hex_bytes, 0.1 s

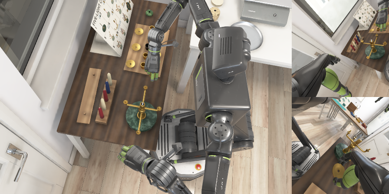R 108 1313 724, -1 100 1, -8 1 -100, 45, tips 15 16 124, 24 76 125, 6 77 125, -10 41 57, -22 41 52. L 23 1048 210, 0 100 0, 76 0 -65, 96, tips 15 12 123, 21 -106 124, 4 -106 125, -13 -107 122, -28 -104 102. Base. Camera 1448, 4 91 41, 100 -5 0

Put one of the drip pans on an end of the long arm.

7F1903763800800800AF88008008008008008008008008007FC8107F3800800800800800800800800800000800800800800800800800800800800800800800800800800800800
